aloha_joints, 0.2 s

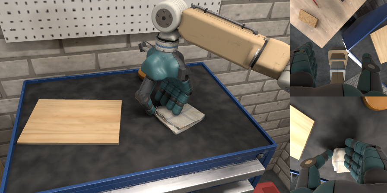R joints 15 52 85 55 -101 116, 463 -523 991, -1 7 -100, -42 -90 -6, 39, tips 0 -33 179, 43 32 183, 14 32 183, -14 32 183, -43 32 183. L joints 73 -7 42 9 -109 117, 654 -24 1134, 0 0 -100, 0 -100 0, 156, tips 0 97 180, 43 -93 183, 14 -93 183, -14 -93 183, -43 -93 183. Torso joints 674. Camera 230 3 1456, 38 -70 -61, -86 -50 4
[1.274, -0.124, 0.729, 0.163, -1.900, 2.038, 1.00, 0.000, 0.097, 0.180, 0.043, -0.093, 0.183, 0.014, -0.093, 0.183, -0.014, -0.093, 0.183, -0.043, -0.093, 0.183, 0.268, 0.903, 1.475, 0.964, -1.767, 2.025, 0.25, 0.000, -0.033, 0.179, 0.043, 0.032, 0.183, 0.014, 0.032, 0.183, -0.014, 0.032, 0.183, -0.043, 0.032, 0.183, 0.674]

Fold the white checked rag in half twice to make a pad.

[1.275, -0.124, 0.728, 0.163, -1.899, 2.038, 1.00, 0.000, 0.097, 0.180, 0.043, -0.093, 0.183, 0.014, -0.093, 0.183, -0.014, -0.093, 0.183, -0.043, -0.093, 0.183, 0.261, 0.917, 1.461, 0.995, -1.750, 2.013, 0.21, 0.000, -0.030, 0.180, 0.043, 0.028, 0.184, 0.014, 0.028, 0.184, -0.014, 0.028, 0.184, -0.043, 0.028, 0.184, 0.674]
